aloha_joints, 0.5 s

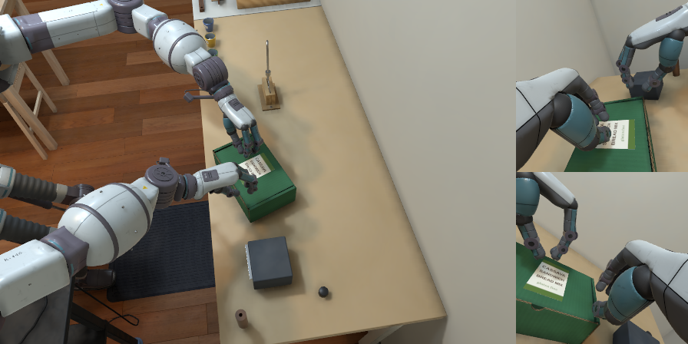R joints -28 123 41 118 15 -40 100, 802 -257 155, 44 5 -90, 89 13 44, 20, tips 22 38 153, 29 77 154, 6 80 155. L joints 111 31 -85 91 83 -31 14, 831 -117 150, 5 -41 -91, -64 68 -35, 10, tips 22 -43 152, 30 -72 154, 6 -74 154. Torso joints 379. Base. Camera 793 -811 1079, 6 55 -84, 99 -15 -3
[1.943, 0.542, -1.477, 1.583, 1.443, -0.549, 0.247, 0.08, 0.022, -0.043, 0.152, 0.030, -0.072, 0.154, 0.006, -0.074, 0.154, -0.493, 2.150, 0.723, 2.059, 0.260, -0.700, 1.752, 0.17, 0.022, 0.038, 0.153, 0.029, 0.077, 0.154, 0.006, 0.080, 0.155, 0.379, 0.000, 0.000, 0.000]

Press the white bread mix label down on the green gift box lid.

[1.905, 0.501, -1.499, 1.503, 1.391, -0.496, 0.260, 0.10, 0.021, -0.041, 0.153, 0.030, -0.074, 0.154, 0.005, -0.074, 0.154, -0.665, 2.178, 0.811, 1.946, 0.057, -0.665, 1.863, 0.10, 0.022, 0.041, 0.152, 0.029, 0.075, 0.154, 0.006, 0.078, 0.154, 0.380, 0.000, 0.000, 0.000]
